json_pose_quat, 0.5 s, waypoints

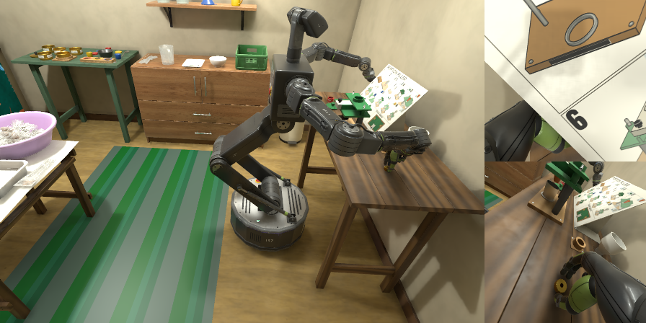R 442 -334 823, -1 0 -100, 26 97 0, 36, tips 15 22 124, 24 73 125, 6 73 125, -10 40 66, -21 39 60. L 618 392 843, 0 0 -100, -100 0 0, 38, tips 15 -20 125, 24 -74 125, 7 -73 125, -10 -40 66, -22 -39 60. Base. Camera -157 -1244 1476, -2 80 -60, 100 5 3
{"right": {"position": [0.442, -0.334, 0.823], "rotation": [0.003, -0.131, -0.991, 0.000], "gripper": 0.036, "thumb": [0.015, 0.022, 0.124], "index": [0.024, 0.073, 0.125], "middle": [0.006, 0.073, 0.125], "ring": [-0.010, 0.040, 0.066], "little": [-0.021, 0.039, 0.060]}, "left": {"position": [0.618, 0.392, 0.843], "rotation": [0.001, 0.706, -0.708, -0.002], "gripper": 0.038, "thumb": [0.015, -0.020, 0.125], "index": [0.024, -0.074, 0.125], "middle": [0.007, -0.073, 0.125], "ring": [-0.010, -0.040, 0.066], "little": [-0.022, -0.039, 0.060]}, "base": [0.000, 0.000, 0.000]}

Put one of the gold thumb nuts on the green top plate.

{"right": {"position": [0.442, -0.335, 0.813], "rotation": [-0.001, -0.130, -0.992, -0.001], "gripper": 0.009, "thumb": [0.015, 0.030, 0.124], "index": [0.024, 0.063, 0.125], "middle": [0.006, 0.063, 0.125], "little": [-0.021, 0.039, 0.059]}, "left": {"position": [0.618, 0.392, 0.844], "thumb": [0.015, -0.020, 0.124], "index": [0.024, -0.073, 0.125], "middle": [0.007, -0.074, 0.125], "little": [-0.021, -0.039, 0.059]}}
